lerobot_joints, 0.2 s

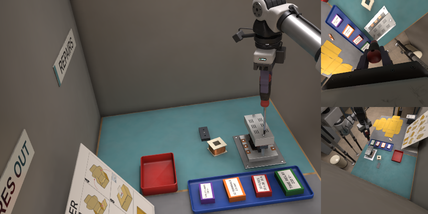R joints -63 108 57 123 -124 -106 139, 563 -27 278, 0 -1 -100, -49 -87 1, 31. Torso joints 625. Base. Camera 846 821 785, 2 -85 -53, -99 6 -13
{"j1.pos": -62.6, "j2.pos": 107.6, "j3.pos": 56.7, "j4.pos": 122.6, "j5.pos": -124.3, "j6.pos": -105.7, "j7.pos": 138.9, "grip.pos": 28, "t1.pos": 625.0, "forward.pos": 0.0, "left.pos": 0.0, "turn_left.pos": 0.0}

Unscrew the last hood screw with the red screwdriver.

{"j1.pos": -62.4, "j2.pos": 107.6, "j3.pos": 56.8, "j4.pos": 122.5, "j5.pos": -124.2, "j6.pos": -105.7, "j7.pos": 138.9, "grip.pos": 20, "t1.pos": 625.0, "forward.pos": -0.1, "left.pos": -0.1, "turn_left.pos": 0.0}
